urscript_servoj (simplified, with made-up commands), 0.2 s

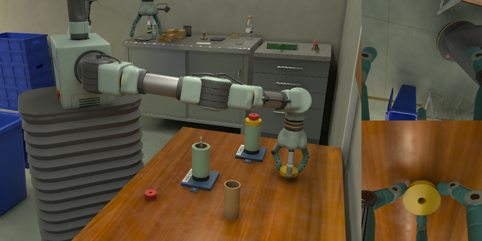R joints 86 44 -101 47 -110 93 -137, 600 -465 30, 0 0 -100, 37 -93 0, 54, tips 0 -35 147, 30 17 147, -31 18 147. L joints -11 135 25 104 -78 105 -96, 382 355 375, 0 0 -100, 0 -100 0, 142, tips 0 82 147, 71 -41 147, -71 -41 147. Torso joints 365. Base. Camera -135 -1364 635, 34 87 -36, 93 -37 -1
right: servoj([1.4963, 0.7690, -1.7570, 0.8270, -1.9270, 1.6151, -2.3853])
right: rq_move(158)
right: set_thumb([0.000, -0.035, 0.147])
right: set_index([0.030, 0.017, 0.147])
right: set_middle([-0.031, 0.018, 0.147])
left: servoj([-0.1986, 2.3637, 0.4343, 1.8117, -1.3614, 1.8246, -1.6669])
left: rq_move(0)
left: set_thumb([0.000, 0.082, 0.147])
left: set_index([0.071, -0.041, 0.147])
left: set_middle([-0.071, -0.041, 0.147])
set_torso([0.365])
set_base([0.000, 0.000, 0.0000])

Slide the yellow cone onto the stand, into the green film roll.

right: servoj([1.4948, 0.7685, -1.7569, 0.8262, -1.9268, 1.6137, -2.3854])
right: rq_move(188)
right: set_thumb([0.000, -0.022, 0.143])
right: set_index([0.014, 0.008, 0.141])
right: set_middle([-0.015, 0.009, 0.141])
set_base([0.000, 0.000, 0.0001])
